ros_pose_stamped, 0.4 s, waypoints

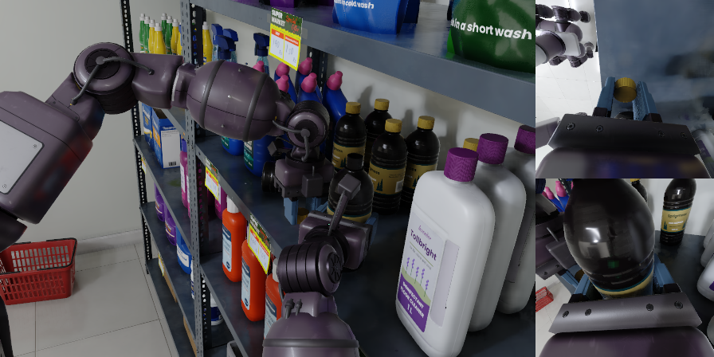R 664 84 101, 77 63 -5, 63 -77 0, 67. L 637 199 57, -1 0 -100, 100 -8 -1, 31. Camera 257 -483 492, 37 82 -43, 92 -40 3
right_pose: {position: {x: 0.6637, y: 0.0843, z: 0.1005}, orientation: {x: -0.684, y: -0.243, z: -0.647, w: 0.231}}
right_gripper: {position: 0.0669}
left_pose: {position: {x: 0.6374, y: 0.1989, z: 0.0575}, orientation: {x: -0.736, y: -0.677, z: 0.003, w: 0.003}}
left_gripper: {position: 0.0305}

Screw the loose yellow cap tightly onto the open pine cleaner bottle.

right_pose: {position: {x: 0.5501, y: 0.0993, z: 0.0942}, orientation: {x: -0.653, y: -0.318, z: -0.617, w: 0.303}}
right_gripper: {position: 0.0611}
left_pose: {position: {x: 0.5369, y: 0.2101, z: 0.0928}, orientation: {x: -0.668, y: -0.744, z: 0.003, w: 0.001}}
left_gripper: {position: 0.0239}
